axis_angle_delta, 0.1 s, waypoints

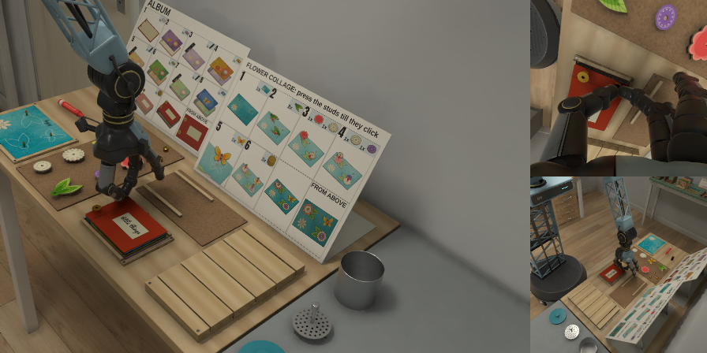R 756 38 875, 1 2 -100, 98 21 1, 0, tips 0 -12 173, 30 97 175, 0 8 175, -30 97 176. Base. Camera 111 -757 1666, 67 45 -59, 61 -79 10

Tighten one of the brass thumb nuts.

position: -0.4 0.2 -0.3; rotation: -0.01 0.01 -1.00 41.8; thumb: 0.0 1.0 -0.5; index: 0.0 -0.2 0.1; middle: 0.0 -1.8 -0.9; ring: 0.0 -0.2 0.1
base: -0.1 0.0 0.0
